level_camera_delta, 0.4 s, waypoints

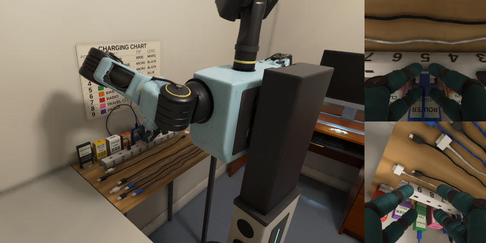R 86 443 1027, -41 91 4, -11 0 -99, 27, tips 19 -22 131, 19 22 131, -19 18 131, -19 -18 131. L -140 514 918, -30 92 27, -66 0 -75, 6, tips 19 11 131, 19 -11 131, -19 -12 131, -19 13 131. Base. Camera 579, 2 42 91, 100 -5 0

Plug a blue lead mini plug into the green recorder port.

R500500500500500500501i500500500m500500500r500499500 L500501500500500500494t500497499i500505498m500505499r500495498 B500500500
